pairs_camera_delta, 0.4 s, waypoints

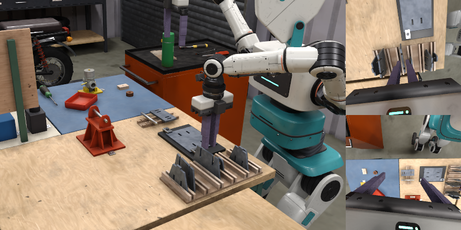R 6 -308 1592, -4 90 43, 43 40 -81, 128. L 114 90 1261, -4 90 43, 82 -21 53, 18. Camera 1583, 4 -90 -43

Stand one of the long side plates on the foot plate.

R: position x=+0 y=+0 z=+0 rotation rx=+0.0 ry=+0.1 rz=+0.0 | L: position x=-1 y=+3 z=+0 rotation rx=+0.0 ry=-0.6 rz=-0.1
